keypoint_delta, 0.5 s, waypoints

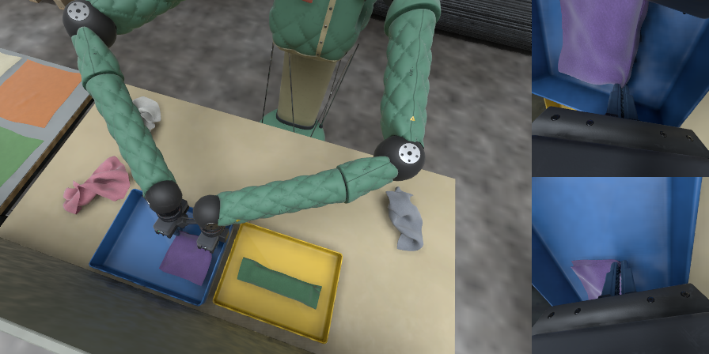R -261 810 152, -9 97 -24, 32 26 91, 5. L -135 810 111, -8 97 -24, 31 26 92, 2. Base. Camera 847, 3 92 40, 100 -4 0

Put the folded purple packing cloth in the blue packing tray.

R503513510500500498503502506 L503512509499500499502503507 B500500500
